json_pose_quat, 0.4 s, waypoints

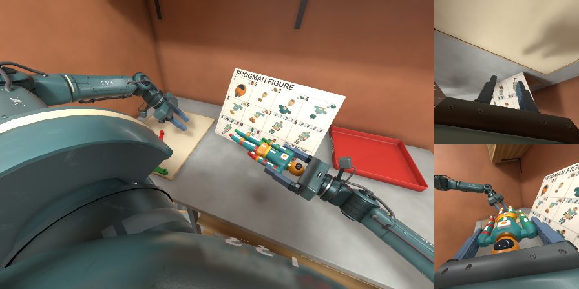R 438 174 156, -10 99 6, 99 10 1, 102. L 363 550 118, 47 -37 -80, 73 68 11, 43. Base. Head 47 44. Camera 86 60 526, 49 53 -69, 73 -68 0
{"right": {"position": [0.438, 0.174, 0.156], "rotation": [0.537, -0.458, -0.512, -0.490], "gripper": 0.102}, "left": {"position": [0.363, 0.550, 0.118], "rotation": [0.308, 0.393, 0.863, -0.076], "gripper": 0.043}, "base": [0.000, 0.000, 0.000], "head": [0.819, 0.767]}

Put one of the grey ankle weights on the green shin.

{"right": {"position": [0.437, 0.174, 0.157], "rotation": [0.539, -0.456, -0.511, -0.490], "gripper": 0.092}, "left": {"position": [0.361, 0.653, 0.103], "rotation": [0.158, 0.625, 0.760, 0.079]}}
